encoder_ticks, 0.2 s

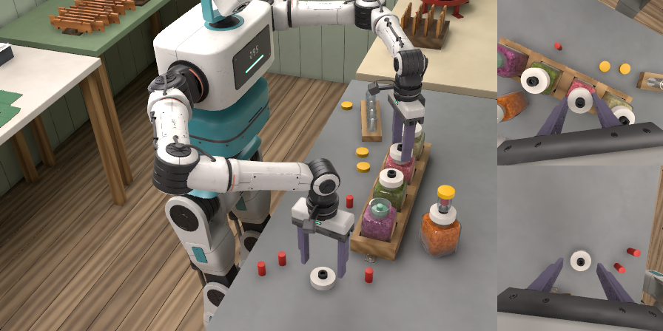R joints 99 58 -112 99 -88 74 -45, 464 -322 60, 1 0 -100, -100 9 -1, 82. L joints 92 21 -93 78 93 -89 -86, 524 88 126, 0 0 -100, -60 80 0, 58. Torso joints 405. Base. Camera 825 -1224 1096, -41 68 -61, 89 46 -8
3169,2706,770,3178,1047,2891,1540,82,3099,2281,994,2937,3103,1039,1072,58,405,0,0,2048

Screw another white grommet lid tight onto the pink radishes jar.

3168,2705,770,3177,1048,2891,1539,82,3094,2282,995,2936,3098,1040,755,48,405,0,0,2048
